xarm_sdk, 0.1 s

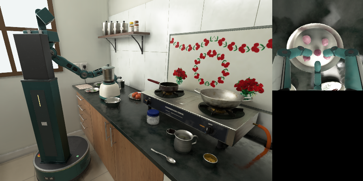R 392 -496 30, -6 -3 -100, -85 53 4, 34, tips 0 -26 137, 22 13 136, -22 13 136. Base. Camera -1205 -836 503, 95 4 -30, 4 -100 0
arm.set_servo_cartesian([391.9, -496.2, 30.1, 177.9, -3.3, -121.6])
arm.set_gripper_position(195)
arm.move_thumb(0.0, -25.6, 136.7)
arm.move_index(21.7, 12.5, 136.1)
arm.move_middle(-21.7, 12.5, 136.2)
base.move(0.0, 0.0, 0.0)

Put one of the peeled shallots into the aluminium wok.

arm.set_servo_cartesian([391.3, -497.4, 11.3, 178.1, -3.4, -121.7])
arm.set_gripper_position(196)
arm.move_thumb(0.0, -25.4, 136.6)
arm.move_index(21.3, 12.0, 135.8)
arm.move_middle(-21.8, 12.8, 136.2)
